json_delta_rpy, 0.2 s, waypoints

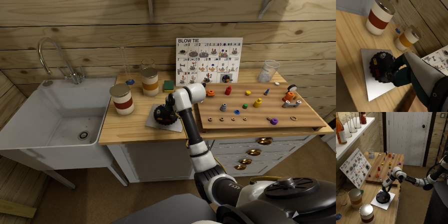R 528 -232 987, 3 0 -100, 97 26 3, 3, tips 15 35 124, 24 54 125, 6 54 125, -10 43 56, -22 41 51. Base. Head -21 48. Camera 65 -32 1548, 62 -24 -75, -36 -93 0

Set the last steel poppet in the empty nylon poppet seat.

{"arm": {"position": {"x": 0.3, "y": 0.2, "z": -1.7}, "grip": 0.00, "thumb": {"thumb_x": -0.6, "thumb_y": 6.5, "thumb_z": -2.1}, "index": {"index_x": -0.4, "index_y": -3.2, "index_z": -0.8}, "middle": {"middle_x": -0.2, "middle_y": -5.0, "middle_z": -2.3}, "ring": {"ring_x": -0.3, "ring_y": -0.6, "ring_z": 0.6}, "little": {"little_x": 0.3, "little_y": 0.0, "little_z": -0.1}}, "base": {"forward": 0.0, "left": -0.1, "turn_left": 0.0}}
